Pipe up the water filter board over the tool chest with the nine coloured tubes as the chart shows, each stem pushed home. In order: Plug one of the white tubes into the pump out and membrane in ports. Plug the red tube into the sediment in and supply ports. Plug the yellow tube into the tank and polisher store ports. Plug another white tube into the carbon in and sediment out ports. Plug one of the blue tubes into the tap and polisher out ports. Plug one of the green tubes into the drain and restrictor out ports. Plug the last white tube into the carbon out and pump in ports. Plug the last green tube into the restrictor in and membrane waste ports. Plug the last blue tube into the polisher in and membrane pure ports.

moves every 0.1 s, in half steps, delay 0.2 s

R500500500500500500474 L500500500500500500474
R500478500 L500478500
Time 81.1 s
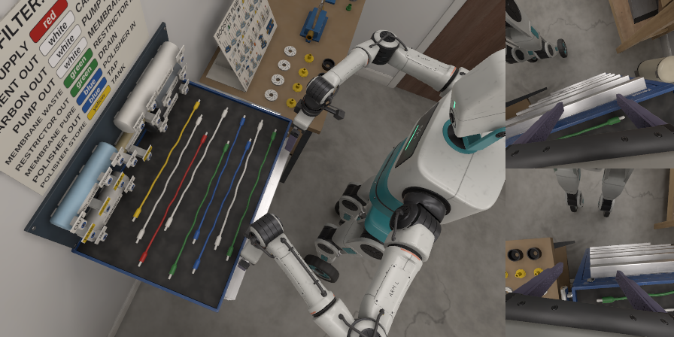C566 R568753390500600500444500417128e624694440 L529754292500600500445500417128e577684234

R500442500500500500460 L500442500500500500460
R500420500500500500461 L500420500500500500460
R500416500500500500460e499442493 L501416498500500500460e476564516
R500434500500500500474e502442494 L501436498500500500468e474562522
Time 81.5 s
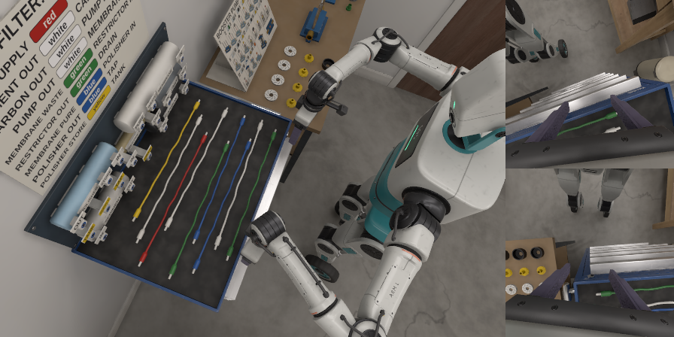C566 R568745390500600500444500417083e624691439 L529745292500600500445500417089e577685234

R500460500 L500462500e477534519
R500478500 L500478500e486516512
R500482500e502482496 L500480500e491504511
R500482500e503476497 L500482500e495494507
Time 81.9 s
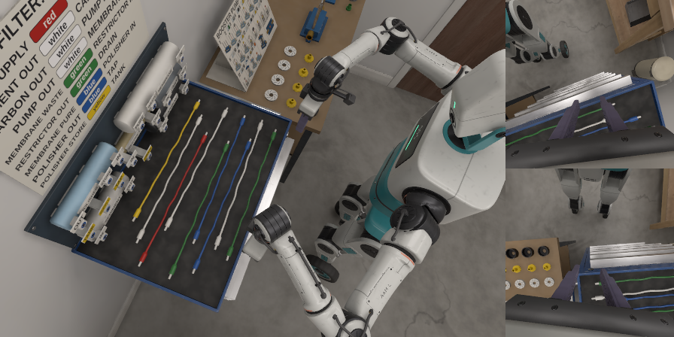C566 R568733390500600500444500417050e624681438 L529733292499600500445500417050e573695238

R500480500e503476497 L500482500e497486503
R500480500e503478497 L500480500e497482501
R500480500e502488496 L500480500e497480501
R500482500500500500474e499488493 L500480500500500500474e500482500
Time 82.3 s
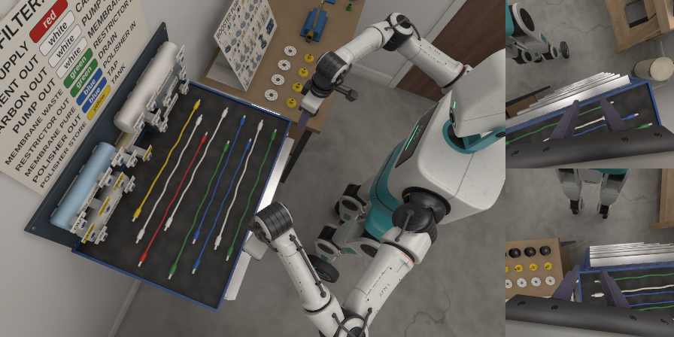C566 R568728390500600500444500417050e625676438 L529728292500600500445500417050e571694239

R500482500e502492496 L500482500e500482500
R500482500e502490496 L500482500e500482500
R500484500e502486496 L500482500e502484501
R500484500e502484496 L500484500e500484504
